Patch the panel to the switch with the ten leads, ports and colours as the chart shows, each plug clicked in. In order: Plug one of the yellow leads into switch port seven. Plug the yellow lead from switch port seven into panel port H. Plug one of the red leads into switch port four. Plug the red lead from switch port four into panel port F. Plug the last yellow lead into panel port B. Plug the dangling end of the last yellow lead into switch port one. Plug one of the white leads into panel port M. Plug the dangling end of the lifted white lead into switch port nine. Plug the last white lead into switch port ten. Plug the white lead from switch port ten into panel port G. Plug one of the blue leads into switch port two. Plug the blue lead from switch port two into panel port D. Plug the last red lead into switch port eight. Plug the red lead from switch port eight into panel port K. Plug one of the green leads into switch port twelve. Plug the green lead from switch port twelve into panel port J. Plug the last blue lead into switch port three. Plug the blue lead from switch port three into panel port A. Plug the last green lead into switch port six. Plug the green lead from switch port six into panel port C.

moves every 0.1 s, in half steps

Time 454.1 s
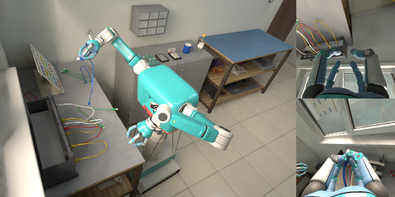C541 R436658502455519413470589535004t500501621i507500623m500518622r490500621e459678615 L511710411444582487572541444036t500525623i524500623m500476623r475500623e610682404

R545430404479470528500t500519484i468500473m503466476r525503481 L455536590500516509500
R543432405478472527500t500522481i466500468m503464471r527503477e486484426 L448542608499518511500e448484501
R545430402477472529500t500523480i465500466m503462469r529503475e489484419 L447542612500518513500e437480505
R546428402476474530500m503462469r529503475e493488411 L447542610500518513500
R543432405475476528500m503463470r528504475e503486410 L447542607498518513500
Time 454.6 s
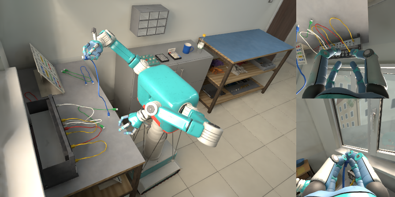C541 R448639475479491403441581505004t500501621i507500623m500518622r490500621e456674593 L496721438435576496558547433036t500525623i524500623m500476623r475500623e595678405

R539438412476478526500m503463470r528504476e518474419 L445536602499516511500
R535446426478482522500m504463470r528504476e529466432 L444528590500512509500
R527458451486488515500m504463470r528504476e526472453 L443514574499508506500
R517474470491492509500t500520483i467500471m504465474r525504480e516484468 L444506559
R505484489t500516488i473500479m505471481r519505487e507496486 L454500539
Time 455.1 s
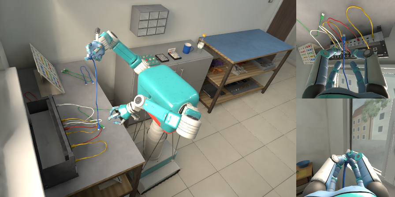C541 R457626458497473404429568483004t500501621i507500623m500518622r491500621e462666577 L480728461430571502548550428036t500525623i524500623m500476623r475500623e570675412

Rm505471481r519505487e500502496 L471498523
R504496500499500502500m505470480r519505487 L487494513
Rm505470480r519505487 L497494505
Rm505470480r519505487
Rm505470480r519505487
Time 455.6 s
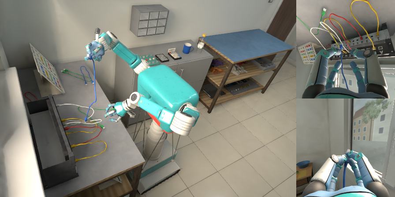C541 R457626457497472404428568482004t500501621i507500623m500518623r490500621e462667576 L476728464430571502548550428036t500525623i524500623m500476623r475500623e565675414

Rm505470480r518506487
Rm505470480r518506487
Rm505470479r518506487
Rm505469479r518506487
Rm505469479r518506488
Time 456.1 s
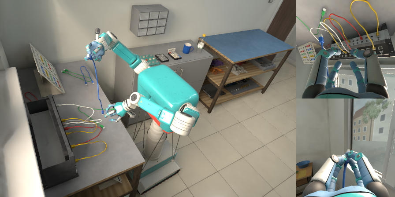C541 R457626457497472404428568483004t500501621i507500623m500518622r490500621e461667576 L476728464430571502548550428036t500525623i524500623m500476623r475500623e565675414

Rm505469479r518506488
Rm505469479r518506488
Rm505469479r518506488
Rm506469479r518506488
Rm506469479r517506488
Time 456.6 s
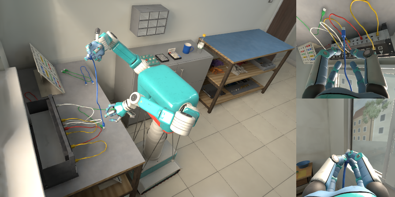C541 R457626457497472404428568483004t500501621i507500623m500518622r490500621e461667576 L476728464430571502548550428036t500525623i524500623m500476623r475500623e565675414

Rm506469479r517506488
Rm506469478r517506488
Rm506469478r517506488
Rm506469478r517507488
Rm506469478r517507489
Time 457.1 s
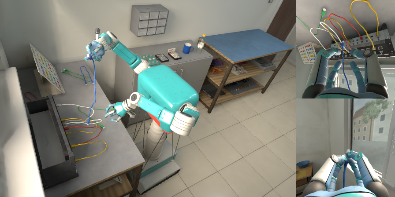C541 R457626457497472404428568483004t500501621i507500623m500518622r490500621e461667576 L476728464430571502548550428036t500525623i524500623m500476623r475500623e565675414

Rm506468478r517507489
Rm506468478r517507489
Rm506468478r517507489
Rm506468478r517507489
Rm506468478r516507489
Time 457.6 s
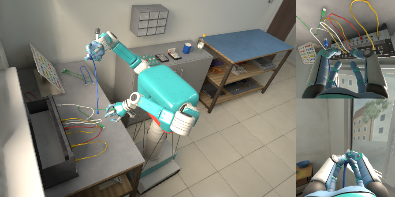C541 R457626457497472404428568483004t500501621i507500623m500518622r490500621e462667576 L476728464430571502548550428036t500525623i524500623m500476623r475500623e565675414

Rm506468477r516507489
Rm506468477r516507489
Rm506468477r516507489
Rm506468477r516507489
Rm506468477r516507489
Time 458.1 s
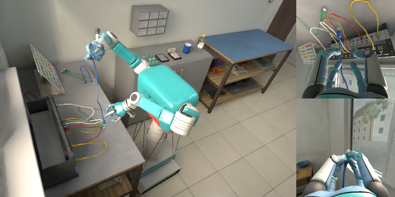C541 R457626457497472404428568483004t500501621i507500623m500518622r490500621e462667576 L476728464430571502548550428036t500525623i524500623m500476623r475500623e565675414

Rm506468477r516507489
Rm506468477r516507489
Rm506468477r516507489
Rm506468477r516508489
Rm506468477r516508489
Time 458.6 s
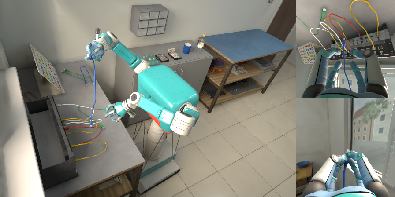C541 R457626457497472404428568483003t500501621i507500623m500518622r490500621e461667576 L476728464430571502548550428036t500525623i524500623m500476623r475500623e565675414

Rm506468477r516508490
Rm506468477r516508490
Rm506468477r516508490
Rm507468477r516508490
Rm507468477r516508490
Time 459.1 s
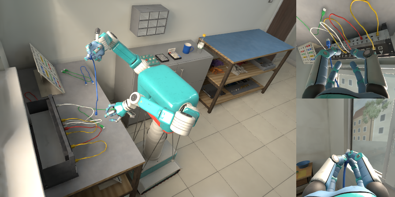C541 R457626457497472404428568483003t500501621i507500623m500518622r490500621e462667576 L476728464430571502548550428036t500525623i524500623m500476623r475500623e565675414

Rm507468477r516508490
Rm507468477r516508490
Rm507468477r516508490
Rm507468477r516508490
Rm507468477r515508490
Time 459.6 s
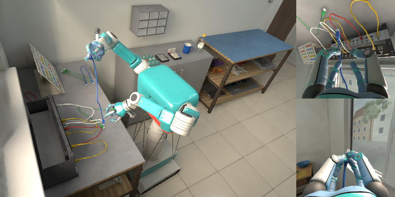C541 R457626457497472404428568483003t500501621i507500623m500518622r490500621e462667576 L476728464430571502548550428036t500525623i524500623m500476623r475500623e565675414

Rm507468476r515508490
Rm507468476r515508490
Rm507468476r515508490
Rm507468476r515508490
Rm507468476r515508490
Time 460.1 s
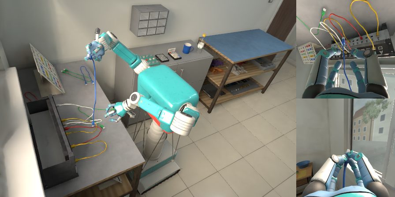C541 R457626457497472404428568483003t500501621i507500623m500518622r490500621e462667576 L476728464430571502548550428036t500525623i524500623m500476623r475500623e565675414

Rm507467476r515508490
Rm507467476r515508490
Rm507467476r515508490
Rm507468477r515509490
Rm507468477r515509490
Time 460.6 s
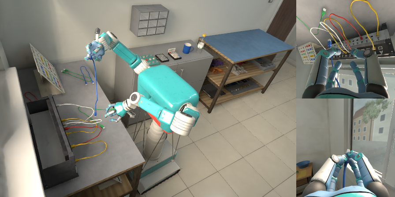C541 R457626457497472404428568483003t500501621i507500623m500518622r490500621e462667576 L476728464430571502548550428036t500525623i524500623m500476623r475500623e565675414

Rm507468477r515509490
Rm507468477r515509490
Rm507468477r515509490
Rm507468477r515509490
Rm507468477r515509490
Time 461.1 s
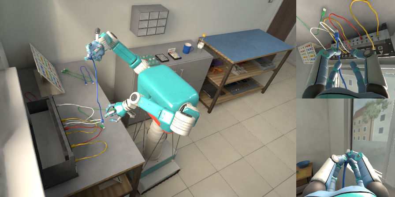C541 R457626457497472404428568483003t500501621i507500623m500518622r490500621e462667576 L476728464430571502548550428036t500525623i524500623m500476623r475500623e565675414

Rm507468477r515509490
Rm507468477r515509491
Rm507468477r515509491
Rm507468476r515509490
Rm507467476r515509490
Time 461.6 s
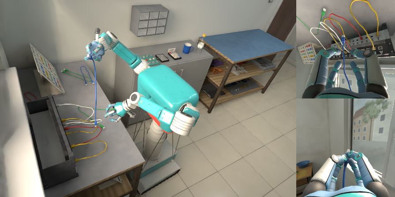C541 R457626457497472404428568483004t500501621i507500623m500518622r490500621e462667576 L476728464430571502548550428036t500525623i524500623m500476623r475500623e565675414

Rm507467476r515509490
Rm507467476r515509490
Rm508468476r515509490
Rm508468476r514509490
Rm508467476r514509491
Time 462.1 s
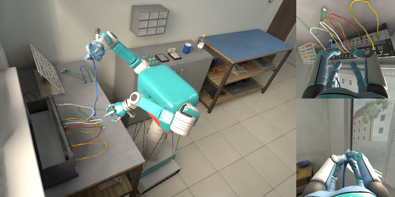C541 R457626457497472404428568483004t500501621i507500623m500518622r490500621e462667576 L476728464430571502548550428036t500525623i524500623m500476623r475500623e565675414

Rm508467476r514509491
Rm508467476r514509491
Rm508467476r514509491
Rm508467476r514510491
Rm508467476r514510491
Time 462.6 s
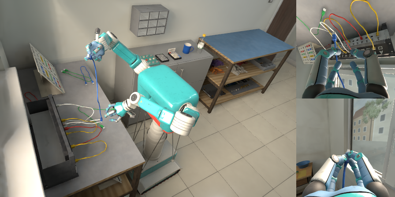C541 R457626457497472404428568483004t500501621i507500623m500518622r490500621e462667576 L476728464430571502548550428036t500525623i524500623m500476623r475500623e565675414

Rm508467476r514510491
Rm508467476r514510491
Rm508467476r514510491
Rm508467476r514510491
Rm508467476r514510491
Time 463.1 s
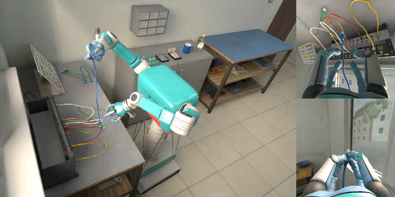C541 R457626457497472404428568483004t500501621i507500623m500518622r490500621e462667576 L476728464430571502548550428036t500525623i524500623m500476623r475500623e565675414

Rm508467476r514510491
Rm508467476r514510491
Rm508467476r514510491
Rm508467476r514510491
Rm508467476r514510491
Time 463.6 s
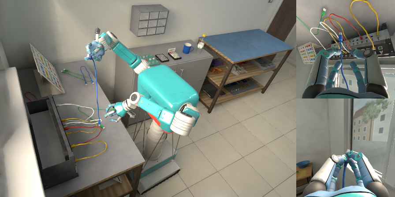C541 R457626457497472404428568483004t500501621i507500623m500518622r490500621e462667576 L476728464430571502548550428036t500525623i524500623m500476623r475500623e565675414

Rm508467476r514510491
Rm508467476r514510491
Rm508467476r514510491
Rm508467476r514510491
Rm508467476r514510491
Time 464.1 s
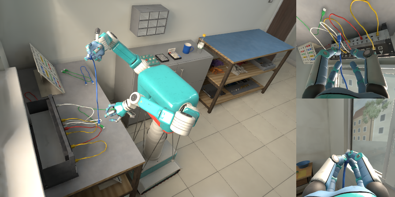C541 R457626457497472404428568483004t500501621i507500623m500518622r490500621e462667576 L476728464430571502548550428036t500525623i524500623m500476623r475500623e565675414

Rm508467476r514510491
Rm508467476r514510491
Rm508467476r514510491
Rm508467476r514510491
Rm508467476r514510491
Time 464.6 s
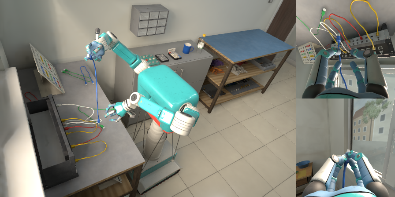C541 R457626457497472404428568483004t500501621i507500623m500518622r490500621e462667576 L476728464430571502548550428036t500525623i524500623m500476623r475500623e565675414

Rm508467476r514510491
Rm508467476r514510491
Rm508467476r514510491
Rm508467476r514510491
Rm508467476r514510491
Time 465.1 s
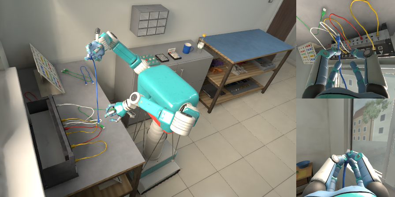C541 R457626457497472404428568483004t500501621i507500623m500518622r490500621e462667576 L476728464430571502548550428036t500525623i524500623m500476623r475500623e565675414

Rm508467476r514510491
Rm508467476r514510491
Rm508467476r514510491
Rm508467476r514510491 L501504503500498500500
Rm508467476r514510491 L500516509503496499500
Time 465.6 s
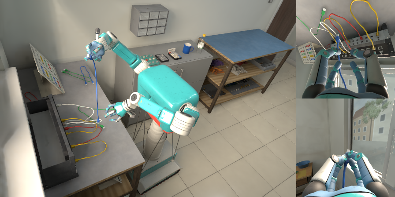C541 R457626457497472404428568483004t500501621i507500623m500518622r490500621e462667576 L476729464429571502548550428036t500525623i524500623m500476623r475500623e565675414

Rm508467476r514510491 L499536520504492496500
Rm508467476r514510491 L499560533505486494500
Rm508467476r514510491 L498574539508482493500
Rm508467476r514510491 L496576538508482493500
Rm508467476r514510491 L498564530508484493500
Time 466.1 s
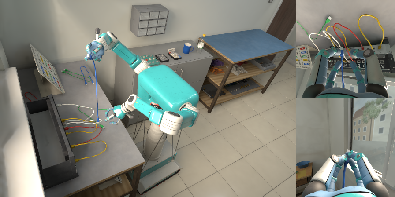C541 R457626457497472404429568483004t500501621i507500623m500518622r490500621e462667576 L475745472434575498559551438036t500525623i524500623m500476623r475500623e552681419

Rm508468476r514510491 L500544522504488496500
Rm508468477r514510491 L502522514503494499500
Rm508467476r514510491
Rm508467476r514510491 L501498503
Rm508467476r514510491
